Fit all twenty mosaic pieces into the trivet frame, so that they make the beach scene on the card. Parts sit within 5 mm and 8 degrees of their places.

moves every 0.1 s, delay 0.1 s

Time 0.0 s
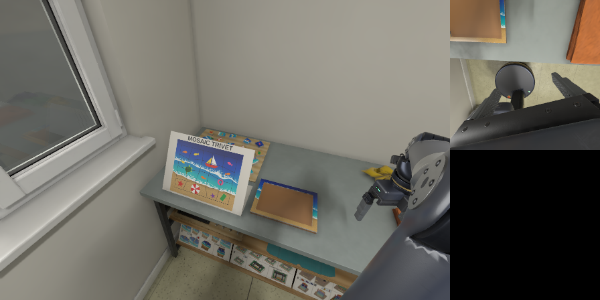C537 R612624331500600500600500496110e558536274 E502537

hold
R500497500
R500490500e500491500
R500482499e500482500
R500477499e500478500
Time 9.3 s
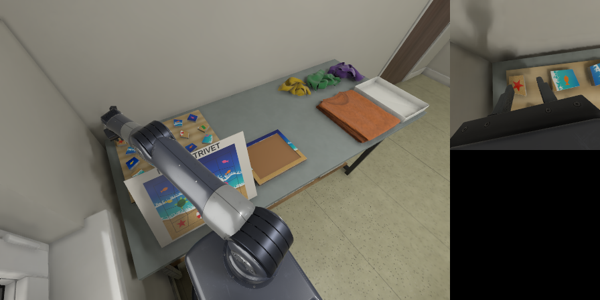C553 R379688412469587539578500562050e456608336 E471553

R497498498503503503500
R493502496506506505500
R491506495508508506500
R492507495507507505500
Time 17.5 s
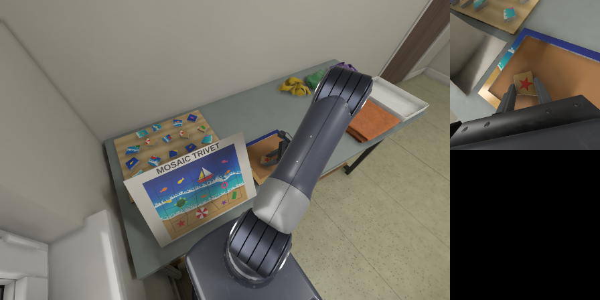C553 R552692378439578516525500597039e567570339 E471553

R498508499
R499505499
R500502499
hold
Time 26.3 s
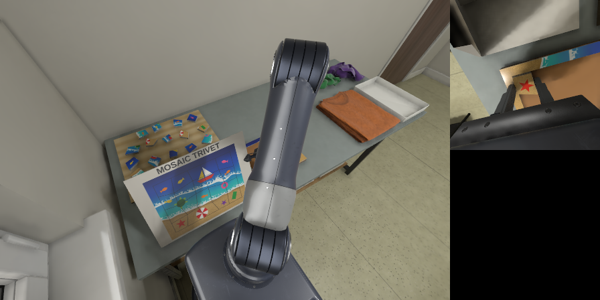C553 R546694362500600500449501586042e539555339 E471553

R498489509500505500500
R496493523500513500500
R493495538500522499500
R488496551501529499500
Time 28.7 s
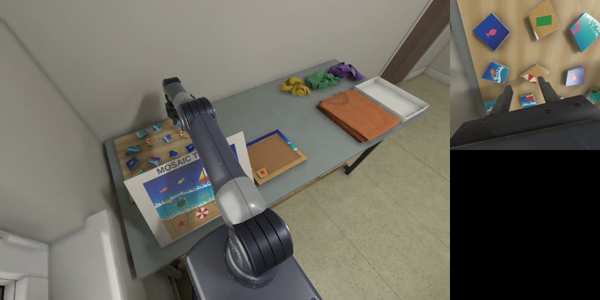C553 R443687425495600495569500427055e482603356 E471553

R443501471500536502500
R450502473499532501500
R461503478499526501500
R477505486500516501500
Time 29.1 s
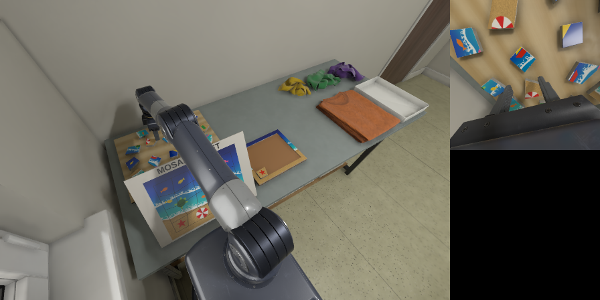C553 R418688413492600498521500402055e470604348 E471553

R488505493501508501500
R497503498500503501500
hold
hold
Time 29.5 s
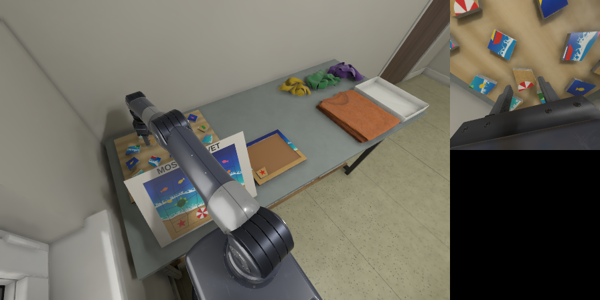C553 R411690409491600500505500400055e467606346 E471553

R501499499
hold
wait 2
R502499499
hold
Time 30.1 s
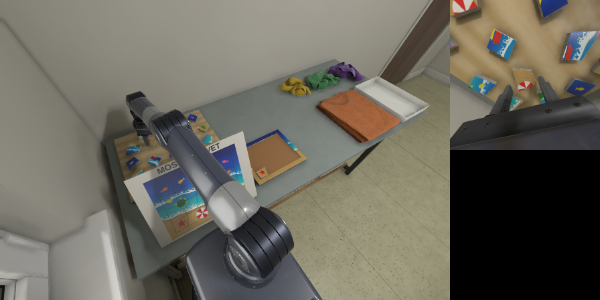C553 R411690409491600500505500400055e467606346 E471553

hold
hold
R501504499
R501510499
R501513499
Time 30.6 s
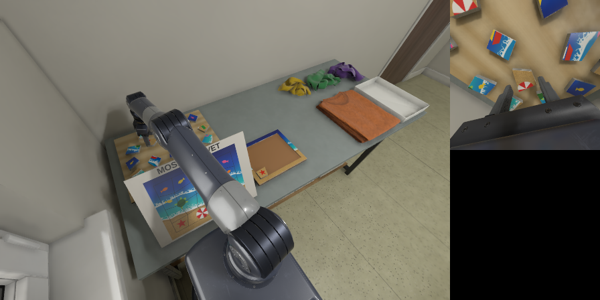C553 R411691409491600500505500400055e467606346 E471553

R501512499
R501506500
hold
hold
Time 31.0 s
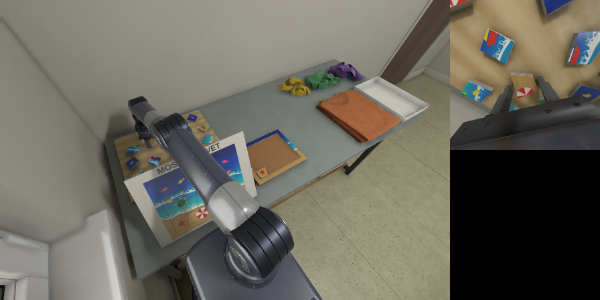C553 R411696409491600500505500400055e466610346 E471553

R502499499500501500484
hold
hold
hold
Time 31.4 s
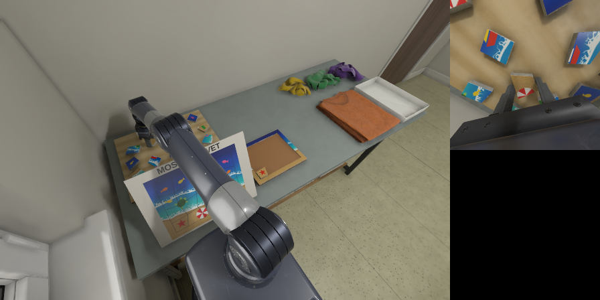C553 R411696409491600500504500400045e466610346 E471553

R501498500
R501492500500500500494
R501486499
R501488499
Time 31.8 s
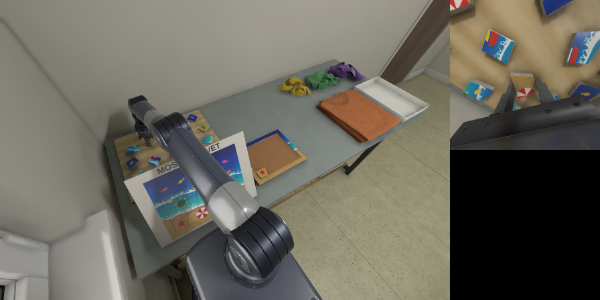C553 R411694409491600500504500400044e467609346 E471553

hold
hold
hold
R504495499501497500500
R510492498501494500500
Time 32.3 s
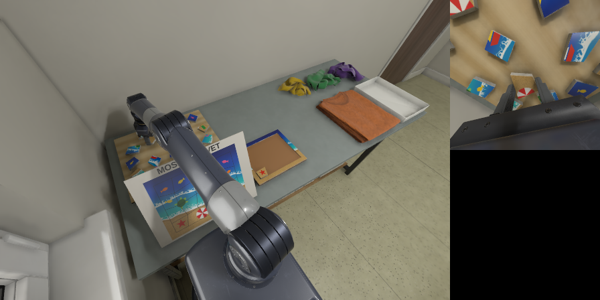C553 R411692409491600499504500400044e467607346 E471553

R524491496500486500500
R538493494499476500500
R553494496500467500500
R563495499500461500500
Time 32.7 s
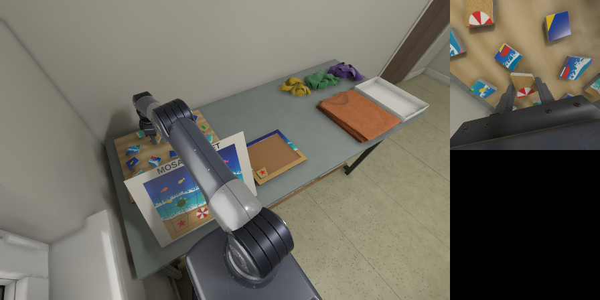C553 R421689407491600498525500403044e471595347 E471553

R568495503500458500500
R567496507500458499500
R567497509500458499500
R566497510499457499500
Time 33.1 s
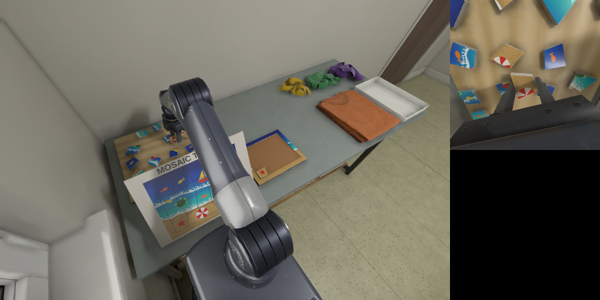C553 R445688408493600494571501429044e484582350 E471553

R566497510500457499500
R566498510500458499500
R566498509500458499500
R567498507500457499500
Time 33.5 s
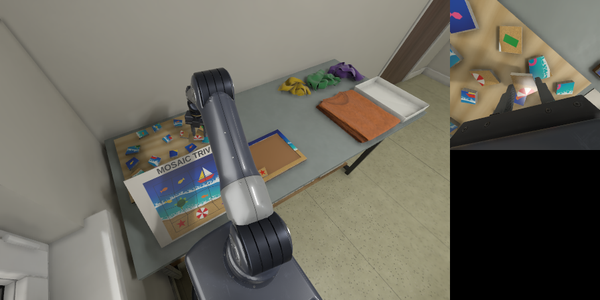C553 R477687413499600491600501494044e498578354 E471553

R567498503500457499500
R565499498500458499500
R566499491500458500500
R563499484500458500500
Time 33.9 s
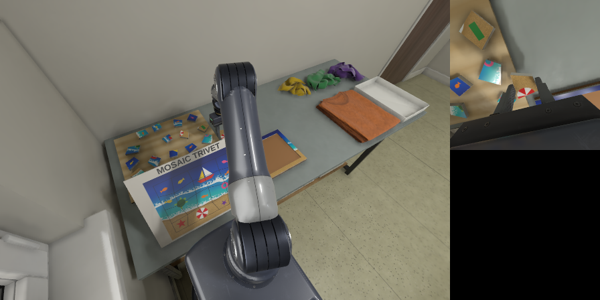C553 R506687414505600492583501556044e512574354 E471553

R560499476501458499500
R557500468500458499500
R553500459500457499500
R548500452500457499500
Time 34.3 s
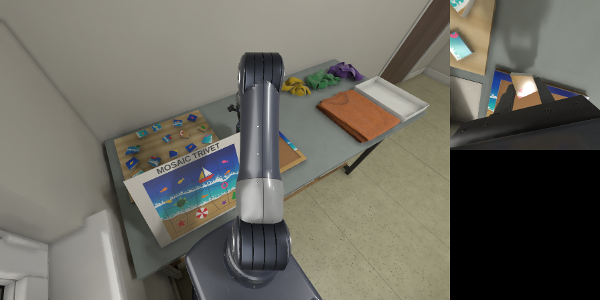C553 R533687404508600497535500594044e526566350 E471553

R540500447500458500500
R534501446500459500500
R527502451500464499500
R520503459499471499500
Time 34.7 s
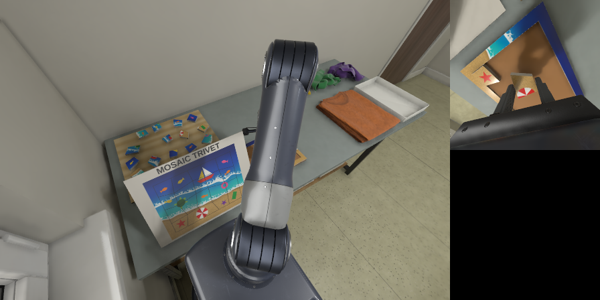C553 R551687382508600503472500596044e537556340 E471553

R511505475499482499500
R505507487500491500500
R501505495500496500500
hold
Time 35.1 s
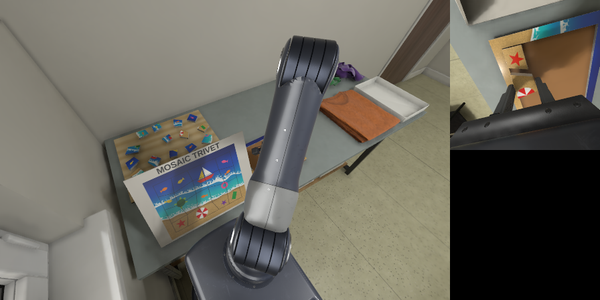C553 R556689371508600505445500584044e542553337 E471553

hold
hold
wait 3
R499500500
hold
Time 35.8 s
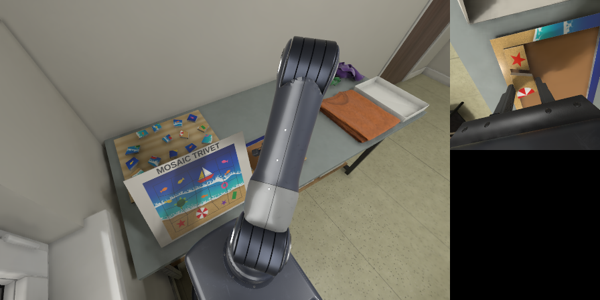C553 R556690370508600505444500583044e542554337 E471553

R500500499
hold
R500501499
R500504499
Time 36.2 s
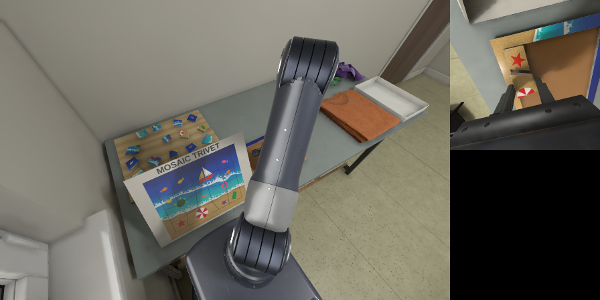C553 R556690370508600505444500583044e542554337 E471553

R500507499
R500510500
R499510499500501500500
R498506496
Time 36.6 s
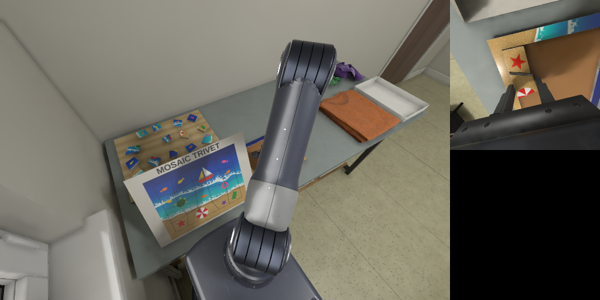C553 R556694370508600505444500583044e543556339 E471553

R498501496
R499501498
hold
hold
R500502500500500500514
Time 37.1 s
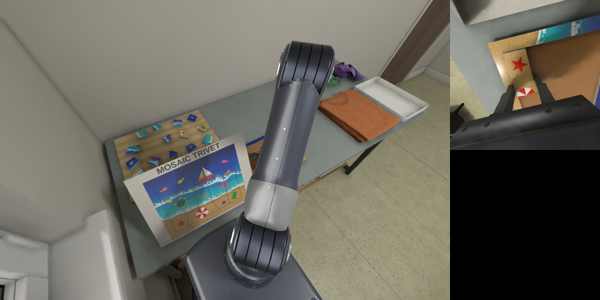C553 R556695369508600505444501583044e543557340 E471553

R500502500500500500504
hold
hold
R500495499
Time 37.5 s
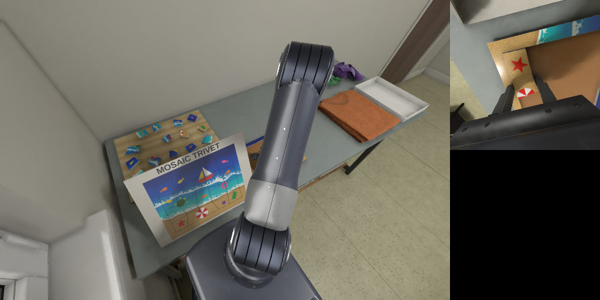C553 R556696369508600504444501583048e543558340 E471553

R500488499
R499485501500500500505
R498487504500501500500
R494490515500503500500
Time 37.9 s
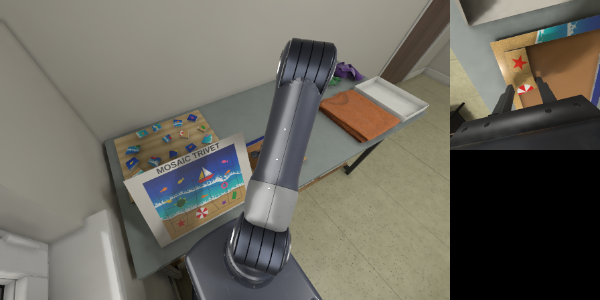C553 R556692369508600504444501583050e542555338 E471553

R488493528500506501500
R479495540500510501500
R471496550499512501500
R462496553499514501500
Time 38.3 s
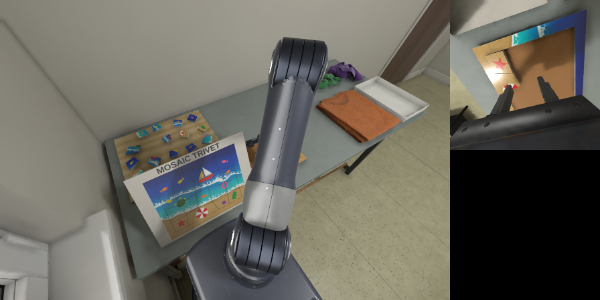C553 R550688380507600504452500588053e537555340 E471553

R456496550500514502500
R450496545501514502500
R446497539500514502500
R441498533500515502500
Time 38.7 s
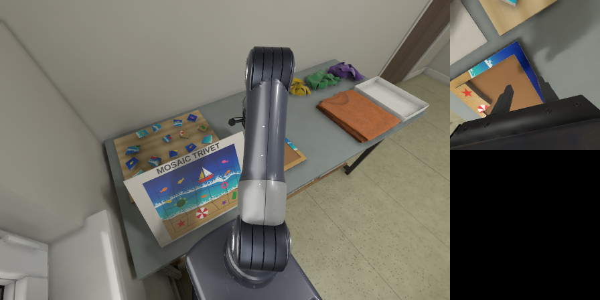C553 R532687402506600501472501596053e526563348 E471553

R439499526500514501500
R437499520500514502500
R435499516501514502500
R435499512501514502500
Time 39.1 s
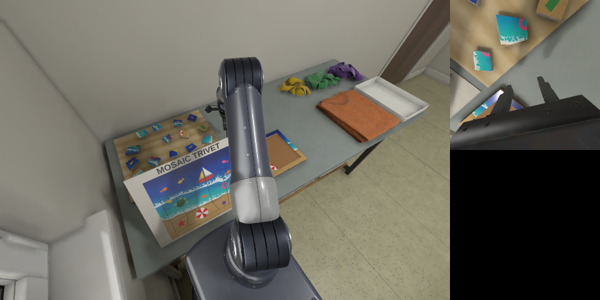C553 R505686415504600499494501600053e512572353 E471553

R434500509500514502500
R434501507500514502500
R434501506501514502500
R438502505501513502500
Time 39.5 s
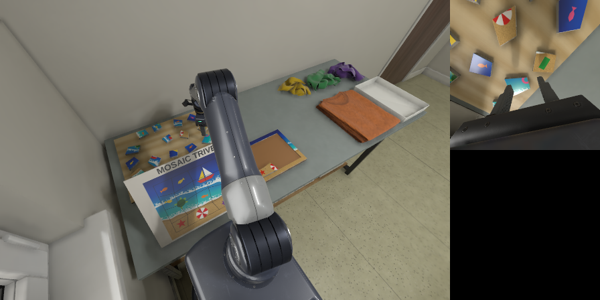C553 R480686420503600499513501599053e497581354 E471553

R449503504501511502500
R465505502501508501500
R480507501500505501500
R492506500
